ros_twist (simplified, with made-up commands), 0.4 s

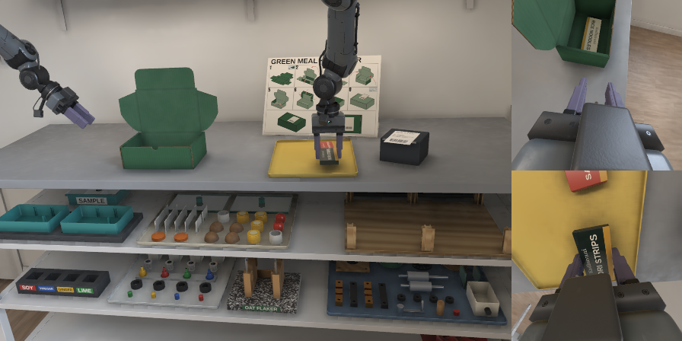R 235 -474 41, 0 0 -100, 3 -100 0, 54. L 275 298 154, -3 -71 -71, -100 5 0, 37. Base. Camera -1137 -449 534, 92 13 -36, 12 -99 -6

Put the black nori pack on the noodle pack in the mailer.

right_twist: {linear: {x: 0.012, y: 0.092, z: 0.118}, angular: {x: 0.00, y: -0.01, z: 0.68}}
right_gripper: {position: 0.049}
left_twist: {linear: {x: 0.000, y: 0.000, z: 0.000}, angular: {x: 0.00, y: 0.00, z: 0.00}}
left_gripper: {position: 0.037}
cmd_vel: {linear: {x: 0.000, y: 0.000}, angular: {z: 0.000}}
